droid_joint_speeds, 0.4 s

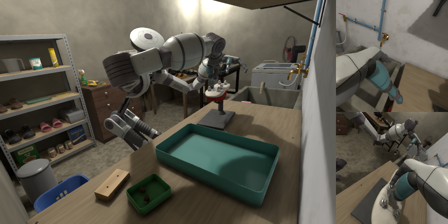R joints -18 115 69 110 132 -68 -43, 627 -235 223, 1 0 -100, 12 99 0, 3, tips 21 40 153, 24 74 155, 9 53 89. L joints 81 33 -6 113 55 -89 61, 797 209 221, 19 -71 -68, -97 -23 -3, 119, tips 21 13 152, 30 -130 154, 6 -130 154. Torso joints 288. Camera 648 -1241 467, -27 89 -37, 96 25 -8

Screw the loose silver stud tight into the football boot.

[0.34, -0.14, -0.24, 0.37, -0.79, 0.36, 1.59, 1.00, 0.000, 0.000, 0.000, 0.000, 0.000, 0.000, 0.000, 0.000, -0.010, 0.00, 0.00, 0.00, 0.00, 0.00, 0.00, 0.00, 0.00, 0.000, 0.000, 0.000, 0.000, 0.000, 0.000, 0.000, 0.000, 0.000, -0.002]
